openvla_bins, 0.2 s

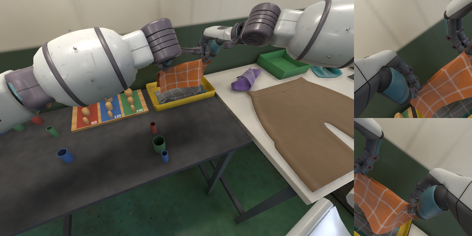R 120 -258 658, -18 39 90, -49 -83 26, 0, tips 22 52 153, 30 70 152, 5 63 156. L -51 -209 618, -5 36 93, 19 92 -34, 0, tips 23 -49 152, 34 -61 153, 7 -59 153. Head -32 49. Camera 530, 0 -66 -75

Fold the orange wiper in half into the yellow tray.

128 128 128 130 127 129 0 128 128 128 128 128 128 128 128 128 128 128 128 128 128 128 0 128 128 128 128 128 128 128 128 128 128 128
